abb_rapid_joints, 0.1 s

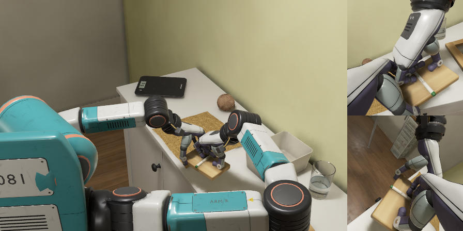R joints 73 105 -62 114 119 -58 -38, 403 -427 105, 0 0 -100, 75 66 0, 16, tips 17 23 104, 17 73 105, 6 36 87, -9 31 78, -19 32 71. L joints 101 -21 -86 66 78 -55 41, 440 -393 107, -18 -16 -97, -59 81 -2, 78, tips 14 1 123, 21 -93 122, 4 -92 123, -13 -91 120, -27 -85 106. Torso joints 260. Camera -577 -269 953, 83 -4 -56, -6 -100 -1
T_ROB_R: MoveAbsJ [72.6,105.3,-61.8,113.8,118.8,-58.4,-37.7], vmax, fine, tool0;
T_ROB_R: g_MoveTo 16.5;
T_ROB_R: Set_thumb [17.3,23.1,104.5];
T_ROB_R: Set_index [16.9,72.9,105.1];
T_ROB_R: Set_middle [6.1,36.3,86.8];
T_ROB_R: Set_ring [-8.5,31.2,78.2];
T_ROB_R: Set_little [-18.5,31.9,70.6];
T_ROB_L: MoveAbsJ [101.4,-20.9,-86.3,66.0,78.0,-55.0,41.3], vmax, fine, tool0;
T_ROB_L: g_MoveTo 77.9;
T_ROB_L: Set_thumb [14.0,0.6,122.6];
T_ROB_L: Set_index [21.4,-92.5,121.8];
T_ROB_L: Set_middle [3.9,-92.2,123.0];
T_ROB_L: Set_ring [-12.6,-91.1,119.5];
T_ROB_L: Set_little [-27.4,-84.6,105.6];
Set_torso [260.2];

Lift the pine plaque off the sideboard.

T_ROB_R: MoveAbsJ [73.3,105.2,-59.7,113.4,119.3,-61.0,-36.6], vmax, fine, tool0;
T_ROB_R: g_MoveTo 16.2;
T_ROB_R: Set_thumb [17.3,23.2,104.5];
T_ROB_R: Set_index [16.6,72.8,105.0];
T_ROB_R: Set_middle [6.1,36.4,87.1];
T_ROB_R: Set_ring [-8.4,31.5,77.6];
T_ROB_R: Set_little [-18.1,32.2,71.1];
T_ROB_L: MoveAbsJ [103.3,-20.6,-85.6,65.7,80.8,-55.1,40.8], vmax, fine, tool0;
T_ROB_L: g_MoveTo 63.2;
T_ROB_L: Set_thumb [17.9,-50.3,111.6];
T_ROB_L: Set_index [20.4,-58.6,119.8];
T_ROB_L: Set_middle [3.9,-81.8,123.0];
T_ROB_L: Set_ring [-12.5,-84.5,120.1];
T_ROB_L: Set_little [-27.3,-84.5,105.7];
